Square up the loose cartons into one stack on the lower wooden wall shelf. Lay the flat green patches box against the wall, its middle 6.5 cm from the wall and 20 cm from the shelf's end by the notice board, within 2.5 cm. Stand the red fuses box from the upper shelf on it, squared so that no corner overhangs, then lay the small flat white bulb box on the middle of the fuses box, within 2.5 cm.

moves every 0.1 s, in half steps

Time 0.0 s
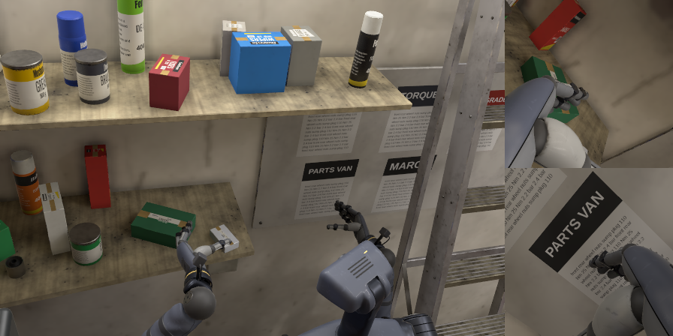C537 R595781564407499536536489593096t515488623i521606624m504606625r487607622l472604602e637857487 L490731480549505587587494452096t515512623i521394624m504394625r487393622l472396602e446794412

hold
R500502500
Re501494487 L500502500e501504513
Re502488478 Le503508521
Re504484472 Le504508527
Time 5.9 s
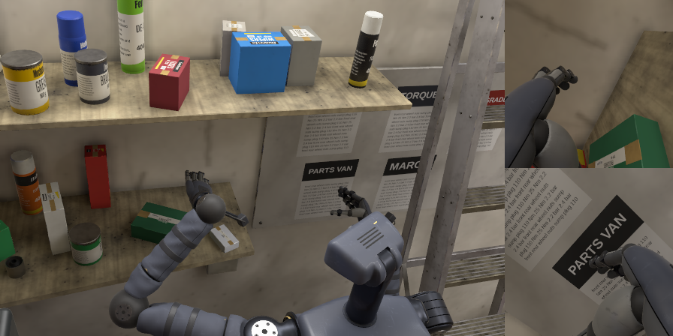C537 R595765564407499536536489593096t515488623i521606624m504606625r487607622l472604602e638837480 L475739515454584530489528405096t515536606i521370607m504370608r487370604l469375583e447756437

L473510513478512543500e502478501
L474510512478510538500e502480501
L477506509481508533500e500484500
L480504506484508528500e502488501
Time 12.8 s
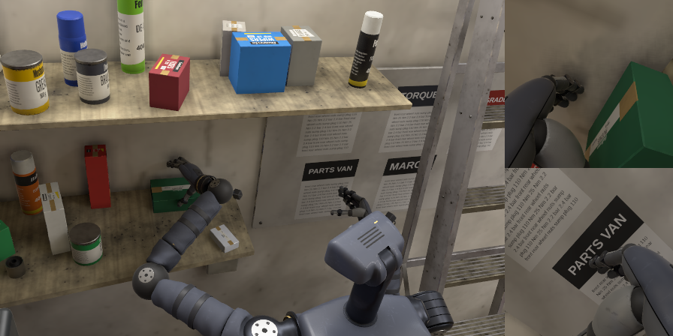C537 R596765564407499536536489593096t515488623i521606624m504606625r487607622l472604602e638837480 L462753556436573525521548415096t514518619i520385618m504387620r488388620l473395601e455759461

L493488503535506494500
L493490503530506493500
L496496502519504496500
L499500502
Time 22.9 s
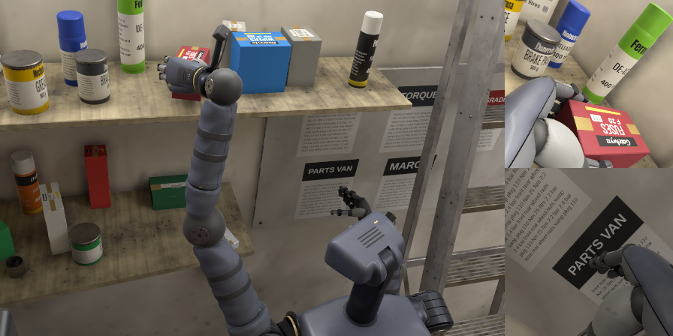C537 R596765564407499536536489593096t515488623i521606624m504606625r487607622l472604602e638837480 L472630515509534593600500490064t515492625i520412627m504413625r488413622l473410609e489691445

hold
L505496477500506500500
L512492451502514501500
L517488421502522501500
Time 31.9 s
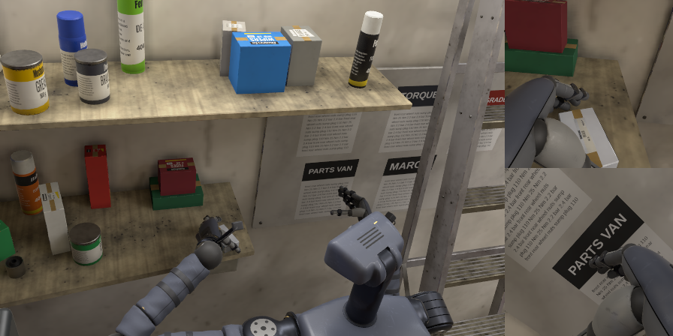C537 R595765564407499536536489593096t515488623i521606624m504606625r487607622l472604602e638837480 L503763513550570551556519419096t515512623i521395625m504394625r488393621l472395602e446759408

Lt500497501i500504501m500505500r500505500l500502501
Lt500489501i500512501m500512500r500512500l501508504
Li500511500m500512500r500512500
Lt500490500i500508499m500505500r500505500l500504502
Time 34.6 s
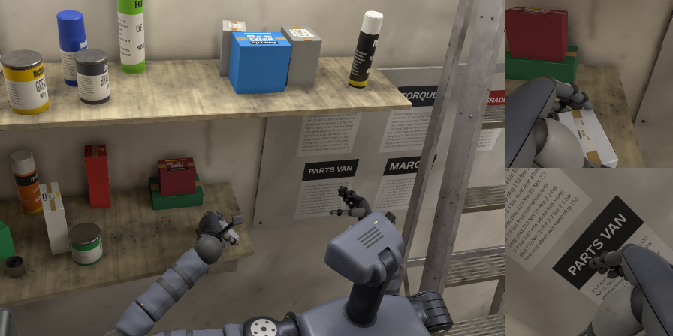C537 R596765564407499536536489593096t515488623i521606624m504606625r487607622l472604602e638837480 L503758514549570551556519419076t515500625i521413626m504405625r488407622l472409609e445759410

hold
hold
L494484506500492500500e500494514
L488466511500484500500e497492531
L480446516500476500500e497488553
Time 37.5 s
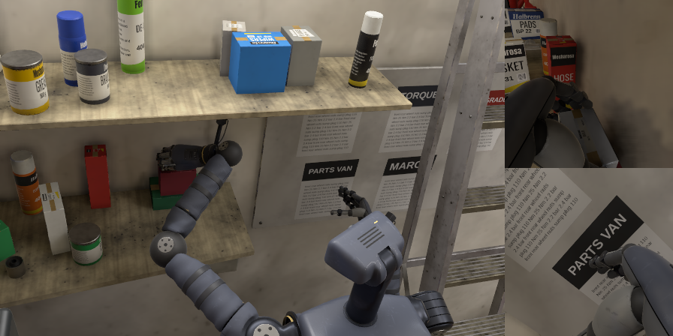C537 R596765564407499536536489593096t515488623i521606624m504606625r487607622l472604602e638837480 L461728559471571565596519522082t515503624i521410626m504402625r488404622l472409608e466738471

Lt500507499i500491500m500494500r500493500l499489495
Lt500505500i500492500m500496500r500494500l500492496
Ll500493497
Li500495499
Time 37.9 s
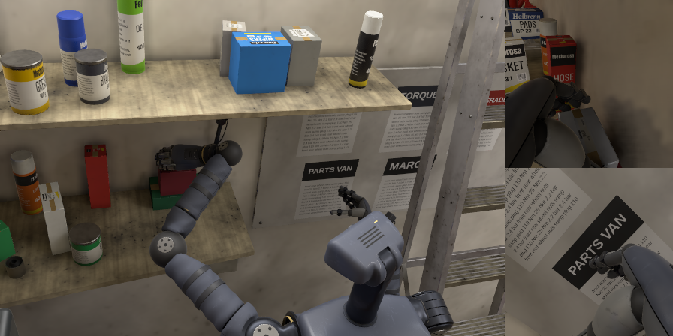C537 R595765564407499536536489593096t515488623i521606624m504606625r487607622l472604602e638837480 L461729559472571565596519522096t515510624i521401626m504397625r487397622l472400605e466738471

hold
hold
L502482497
L504464490t500503499i500498499m500497500r500497500l500498499
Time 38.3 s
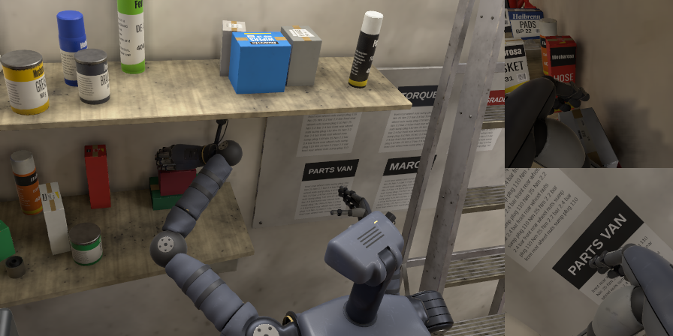C537 R595765564407499536536489593096t515488623i521606624m504606625r487607622l472604602e638837480 L461727559472571565596519522096t515509624i521397625m504397625r487397622l472398603e466738471

L508450477500504500500t500504499i500497499m500496500r500496500l500497499
L512448458500510500500t500502499m500498500r500498500l500499499
L515462431500518500500t500509495i500491495m500491495r500491495l500493495e467490451
L517484414500524500500t501513493i500488493m500489494r500493495l501491494e452504434
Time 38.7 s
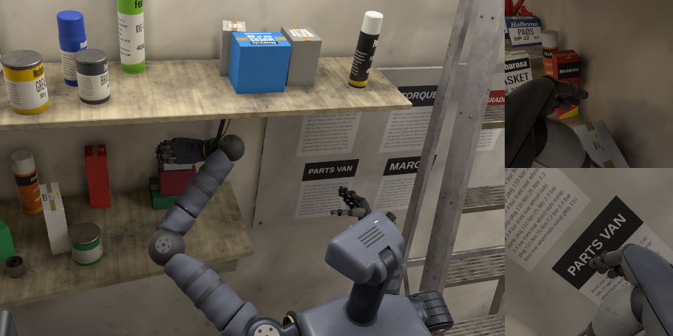C537 R596765564407499536536489593096t515488623i521606624m504606625r487607622l472604602e638837480 L464718551476571567597519515096t514515622i521392623m504392624r487391620l472396602e464734466

L515496405500526500500t499511494m500490494r500492495e448508422
L517500406500526500500t500506497r500494496l500496497e454504416
L519500415500524500500t501501499l499496496e462504419
L518500426498522499500t499501499e471502427
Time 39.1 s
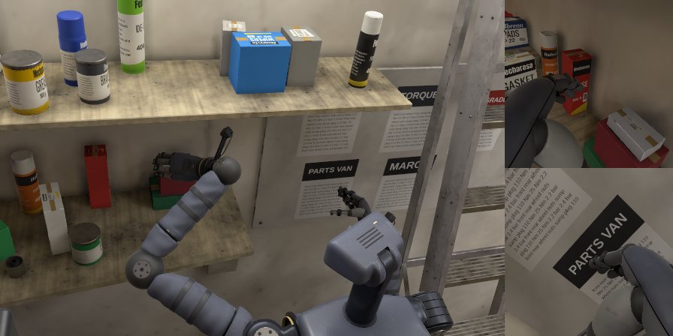C537 R595765564407499536536489593096t515488623i521606624m504606625r487607622l472604602e638837480 L468717531489570570598519497096t515525617i521382617m504382618r487382614l472387596e454735449

L516500446498518499500t500499499r500499500e479502444
L509500463498512499500e488504464
L504500483
hold
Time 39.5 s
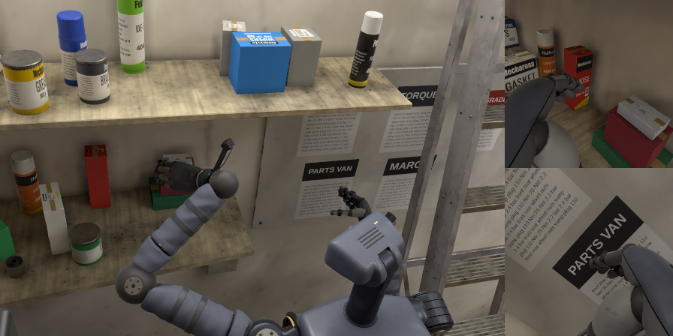C537 R596765564407499536536489593096t515488623i521606624m504606625r487607622l472604602e638837480 L471717522496570571597519488096t515524616i521382617m504382618r487381614l472387596e451736441

L501500503
L502500501
hold
hold
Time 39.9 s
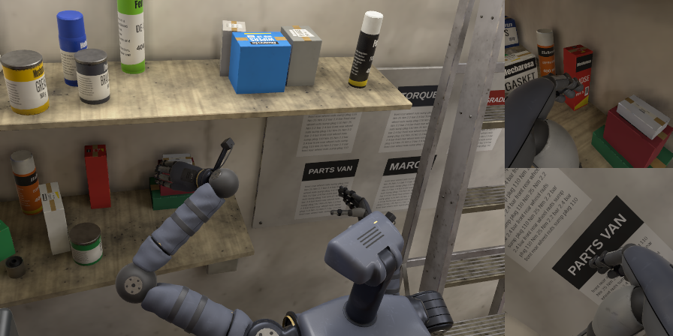C537 R596765564407499536536489593096t515488623i521606624m504606625r487607622l472604602e638837480 L471717523496571571597519488096t515524616i521382617m504382618r487381614l472387596e451736441

hold
hold
hold
hold
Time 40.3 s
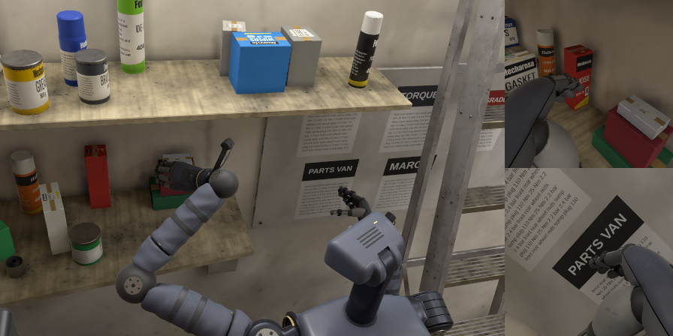C537 R595765564407499536536489593096t515488623i521606624m504606625r487607622l472604602e638837480 L471717523496571571597519488096t515524616i521382617m504382618r487381614l472387596e451736441

hold
hold
hold
hold
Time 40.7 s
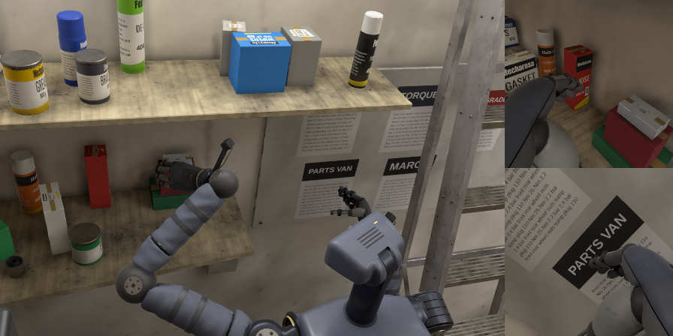C537 R595765564407499536536489593096t515488623i521606624m504606625r487607622l472604602e638837480 L471717523496571571597519488096t515524616i521382617m504382618r487381614l472387596e451736441

hold
hold
hold
hold
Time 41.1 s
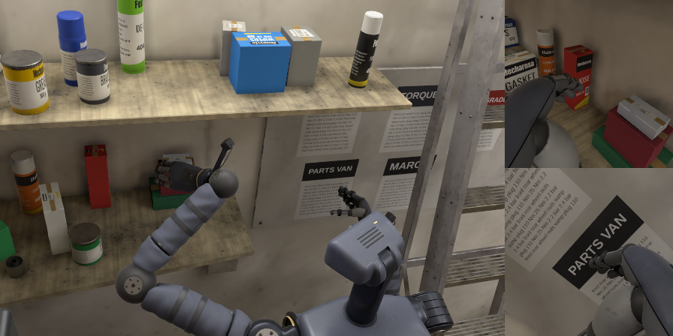C537 R595765564407499536536489593096t515488623i521606624m504606625r487607622l472604602e638837480 L471717523496571571597519488096t515524616i521382617m504382618r487381614l472387596e451736441

done
